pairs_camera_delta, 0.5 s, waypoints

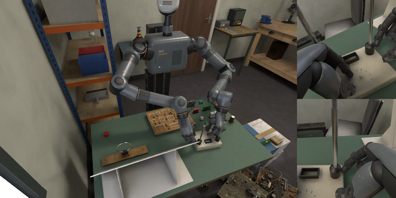R 259 221 897, 49 68 55, -18 70 -70, 18, tips 17 22 124, 26 70 125, 6 44 73, -13 41 66. L 360 195 940, -41 69 59, -13 -69 71, 3, tips 17 -33 123, 25 -61 125, 6 -44 75, -13 -40 66. Base. Camera 797, -1 -77 -63

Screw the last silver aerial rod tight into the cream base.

R: position x=-1 y=-4 z=+5 rotation rx=+0.0 ry=-1.7 rz=-1.7 grip=-1 thumb thumb_x=+0 thumb_y=+0 thumb_z=-1 index index_x=+0 index_y=+0 index_z=+0 middle middle_x=+0 middle_y=+0 middle_z=+1 ring ring_x=+0 ring_y=+0 ring_z=+0 | L: position x=+0 y=+1 z=+1 rotation rx=+0.6 ry=+0.0 rz=-0.5 grip=+1 thumb thumb_x=-1 thumb_y=+1 thumb_z=+1 index index_x=+0 index_y=+0 index_z=+0 middle middle_x=+0 middle_y=+0 middle_z=+0 ring ring_x=+0 ring_y=+0 ring_z=+0 | base forward=+0 left=+0 turn_left=+0.0
